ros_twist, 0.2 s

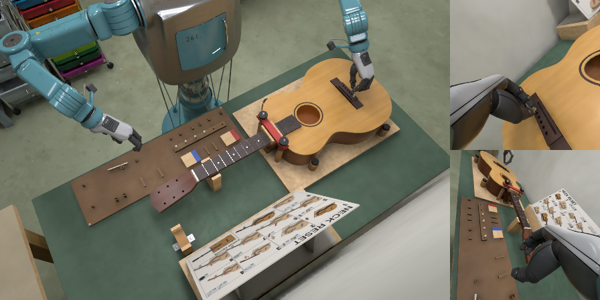R 366 -401 204, 0 0 -100, 77 64 0, 41, tips 15 19 125, 24 74 126, 6 74 125. L 550 386 157, 6 0 -100, -100 0 -6, 0, tips 15 -40 124, 24 -54 125, 7 -53 125. Base. Camera 919 -389 1089, -38 24 -89, 52 85 0

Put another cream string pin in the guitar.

right_twist: {linear: {x: 0.000, y: 0.000, z: 0.000}, angular: {x: 0.00, y: 0.00, z: 0.00}}
right_gripper: {position: 0.040}
right_thumb: {thumb_x: 0.000, thumb_y: 0.000, thumb_z: 0.000}
right_index: {index_x: 0.000, index_y: 0.000, index_z: 0.000}
right_middle: {middle_x: 0.000, middle_y: 0.000, middle_z: 0.000}
left_twist: {linear: {x: -0.003, y: 0.002, z: -0.015}, angular: {x: 0.00, y: -0.07, z: 0.00}}
left_gripper: {position: 0.000}
left_thumb: {thumb_x: 0.000, thumb_y: 0.000, thumb_z: 0.000}
left_index: {index_x: 0.000, index_y: 0.000, index_z: 0.000}
left_middle: {middle_x: 0.000, middle_y: 0.000, middle_z: 0.000}
cmd_vel: {linear: {x: 0.000, y: 0.000}, angular: {z: 0.00}}
